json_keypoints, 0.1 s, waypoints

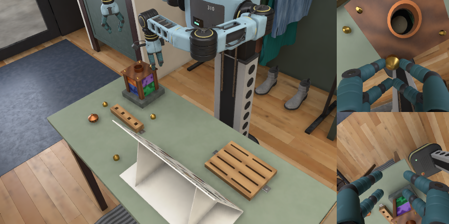R 343 -415 250, 0 0 -100, -87 50 0, 34, tips 18 -25 132, 19 26 131, -19 25 131, -19 -25 131. L 340 -105 167, -1 1 -100, -46 -89 0, 18, tips 19 17 131, 19 -18 131, -19 -6 127, -19 6 127. Base. Camera 988 817 895, -44 -59 -67, -75 66 -10
{"right": {"points": [342.5, -415.1, 370.4, 366.0, -428.7, 250.4, 319.1, -401.6, 250.4], "thumb": [18.5, -24.8, 131.5], "index": [18.6, 25.5, 131.3], "middle": [-18.6, 25.0, 131.3], "ring": [-18.6, -24.9, 131.2]}, "left": {"points": [341.2, -105.4, 287.4, 331.0, -121.5, 167.4, 348.7, -87.6, 167.4], "thumb": [18.6, 16.5, 131.0], "index": [18.6, -17.9, 130.9], "middle": [-18.6, -6.1, 127.4], "ring": [-18.6, 5.9, 127.5]}, "base": [0.0, 0.0, 0.000]}

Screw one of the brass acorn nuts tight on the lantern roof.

{"right": {"points": [342.5, -415.0, 370.4, 365.9, -428.6, 250.5, 319.1, -401.7, 250.4], "index": [18.6, 25.5, 131.4], "middle": [-18.6, 25.5, 131.2], "ring": [-18.6, -25.2, 131.2]}, "left": {"points": [351.6, -97.3, 286.8, 339.1, -97.7, 166.8, 362.2, -92.0, 166.8], "thumb": [18.6, 5.4, 127.0], "index": [18.6, 1.0, 123.0], "middle": [-18.6, -0.1, 124.3], "ring": [-18.6, -0.1, 124.5]}, "base": [-0.2, -0.7, 0.000]}
